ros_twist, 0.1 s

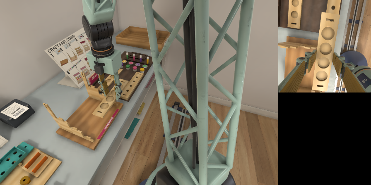R 542 -46 936, 1 -2 -100, -87 -50 0, 57. Base. Head -38 44. Camera 44 160 1443, 57 -44 -70, -61 -79 0

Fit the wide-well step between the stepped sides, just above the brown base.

twist: {linear: {x: -0.098, y: 0.193, z: -0.069}, angular: {x: 0.00, y: 0.00, z: 0.00}}
gripper: {position: 0.048}
cmd_vel: {linear: {x: 0.000, y: 0.000}, angular: {z: 0.00}}
head: {pan: 0.00, tilt: 0.00}
